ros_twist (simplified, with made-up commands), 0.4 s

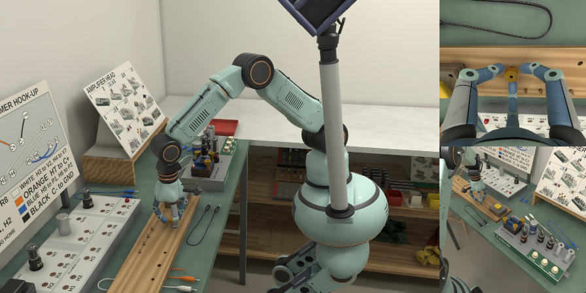R 387 375 904, 0 -4 -100, 41 91 -3, 33, tips 0 -26 147, 21 11 146, -21 12 146. Base. Camera -87 1375 1668, 27 -86 -42, -96 -29 -1

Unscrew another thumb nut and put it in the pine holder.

twist: {linear: {x: 0.000, y: 0.000, z: 0.022}, angular: {x: 0.00, y: 0.00, z: 0.00}}
gripper: {position: 0.034}
thumb: {thumb_x: 0.000, thumb_y: 0.000, thumb_z: 0.000}
index: {index_x: 0.000, index_y: 0.000, index_z: 0.000}
middle: {middle_x: 0.000, middle_y: 0.000, middle_z: 0.000}
cmd_vel: {linear: {x: 0.000, y: 0.000}, angular: {z: 0.000}}
